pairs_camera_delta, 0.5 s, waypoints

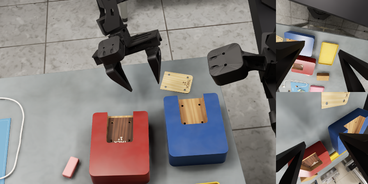R 11 -20 945, 38 85 37, 90 -26 -34, 66. L 216 30 676, 4 59 80, 1 80 -59, 66. Camera 810, -5 -59 -81

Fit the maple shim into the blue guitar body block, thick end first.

R: position x=+37 y=-25 z=+18 rotation rx=-12.6 ry=-26.5 rz=-26.9 grip=-1 | L: position x=+0 y=+0 z=+0
